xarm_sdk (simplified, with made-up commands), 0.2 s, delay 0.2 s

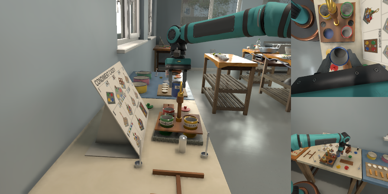R 549 -340 172, -5 25 -97, 97 23 1, 50. Camera 503 576 408, 20 -93 -31, -98 -21 1
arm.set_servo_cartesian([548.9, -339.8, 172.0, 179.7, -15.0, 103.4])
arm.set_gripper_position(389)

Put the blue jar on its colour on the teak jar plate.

arm.set_servo_cartesian([488.1, -265.9, 135.6, 180.1, -15.0, 100.8])
arm.set_gripper_position(315)
